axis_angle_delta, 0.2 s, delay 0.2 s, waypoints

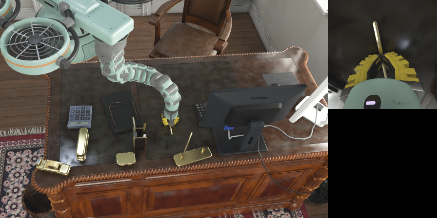R 506 131 12, 0 1 -100, -71 -70 -1, 6. Camera 1015 -814 1503, -31 53 -79, 80 59 8

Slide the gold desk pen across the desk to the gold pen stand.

position: 0.3 -0.4 0.0; rotation: -0.50 -0.28 0.82 0.3; gripper: 0.2
